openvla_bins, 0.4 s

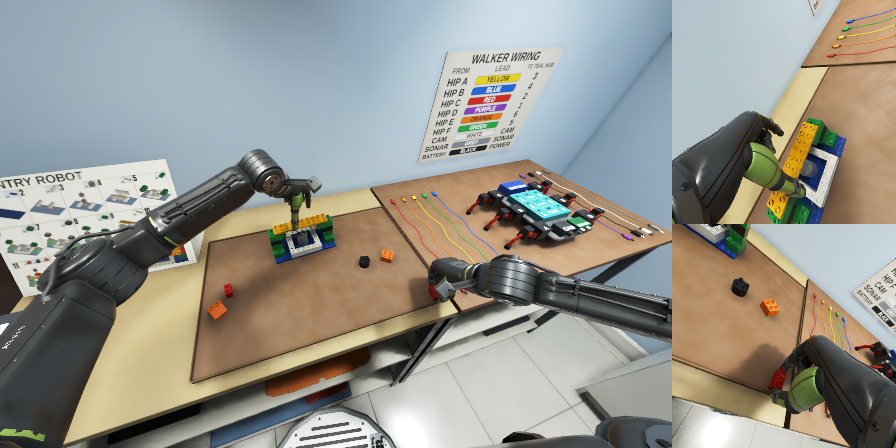R 259 171 581, 0 73 68, -17 -67 72, 16, tips 16 24 124, 16 65 125, 7 45 63, -10 42 56, -22 42 51. L -97 -29 641, 3 72 69, -28 67 -69, 57, tips 15 4 125, 15 -93 126, 6 -44 74, -10 -40 66, -21 -39 59. Base. Camera 547, 0 -73 -68

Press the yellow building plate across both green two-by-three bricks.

128 128 128 128 128 128 3 128 128 128 128 128 128 128 128 128 128 128 128 128 128 128 125 131 129 129 193 194 95 129 117 129 129 141 129 128 128 125 128 128 126 129 128 125 128 128 128
